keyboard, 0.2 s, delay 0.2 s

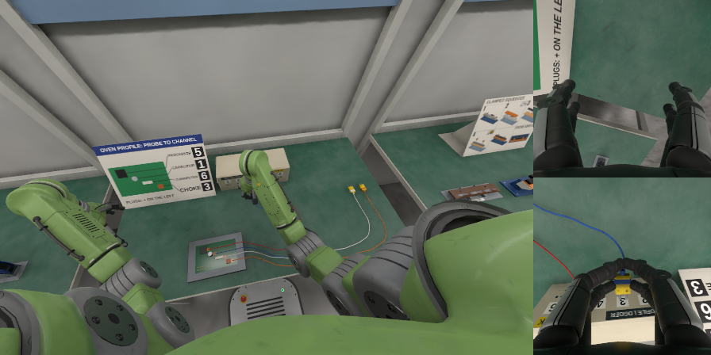R -64 667 384, -11 98 15, -98 -8 -18, 0, tips 18 -2 146, 18 6 147, -18 18 146, -18 -16 146. L -538 630 220, 2 100 6, 44 4 -89, 126, tips 18 74 147, 18 -74 147, -18 -74 147, -18 74 147. Base. Head -11 55. Camera 766, 0 82 57, 100 0 0

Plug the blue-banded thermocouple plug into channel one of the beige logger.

R> a34 f14 k4 l3
